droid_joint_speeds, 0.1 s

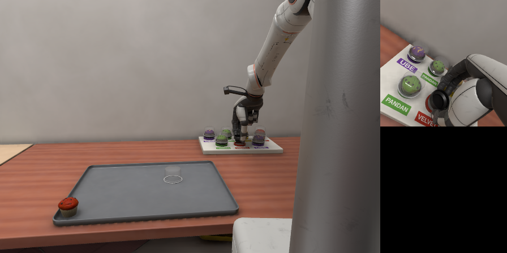R joints -3 46 75 -3 23 -10, 851 62 863, 3 0 -100, 100 7 3, 44, tips 21 33 176, 34 99 178, 9 97 178, -15 59 82, -31 59 74. Torso joints 491. Base. Camera -215 249 1143, 97 2 -22, 3 -100 0

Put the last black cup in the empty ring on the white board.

[0.00, 0.07, 0.00, 0.04, -0.09, 0.01, 0.79, 0.000, 0.000, 0.000, 0.000, 0.000, 0.000, 0.000, 0.000, 0.000, 0.000, 0.000, 0.000, 0.000, 0.000, 0.000, 0.000, 0.000, 0.000, 0.00]
